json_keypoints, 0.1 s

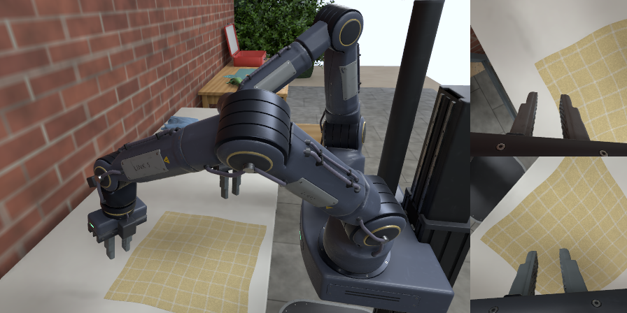R 370 72 1006, 3 15 -99, 64 76 13, 26. L 592 270 957, 23 -2 -97, -51 -85 -11, 26. Base. Camera 214 729 1457, 19 -87 -46, -98 -19 -3
{"right": {"points": [366.0, 54.9, 1124.3, 355.2, 55.2, 1002.7, 384.5, 89.7, 1008.7]}, "left": {"points": [563.7, 271.9, 1073.2, 579.7, 249.8, 954.1, 603.5, 289.3, 959.0]}, "base": [0.0, 0.0, 0.000]}

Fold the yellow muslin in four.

{"right": {"points": [356.9, 92.3, 1113.2, 346.0, 91.1, 991.6, 371.2, 128.8, 997.6]}, "left": {"points": [575.1, 272.1, 1062.2, 592.1, 250.5, 943.1, 612.0, 292.2, 947.4]}, "base": [0.2, 0.2, 0.000]}
